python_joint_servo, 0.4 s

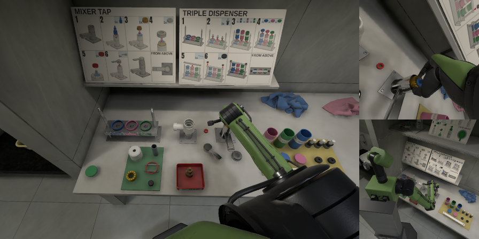R joints 1 34 96 -72 29, 459 -452 119, -14 -29 -95, 88 -47 1, 18, tips 15 24 124, 15 70 125, 7 45 63, -10 42 56. Torso joints 880. Base. Head -25 53. Camera 118 -31 787, 55 -25 -80, -42 -91 0
arm.servo_j([0.010, 0.598, 1.684, -1.262, 0.508])
arm.gripper.move(0.018)
arm.move_thumb(0.015, 0.024, 0.124)
arm.move_index(0.015, 0.070, 0.125)
arm.move_middle(0.007, 0.045, 0.063)
arm.move_ring(-0.010, 0.042, 0.056)
torso.move(0.880)
base.move(0.000, 0.000, 0.000)
head.move(-0.436, 0.924)

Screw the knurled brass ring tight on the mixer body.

arm.servo_j([0.024, 0.609, 1.674, -1.432, 1.351])
arm.gripper.move(0.003)
arm.move_thumb(0.016, 0.040, 0.120)
arm.move_index(0.018, 0.052, 0.120)
arm.move_ring(-0.011, 0.043, 0.055)
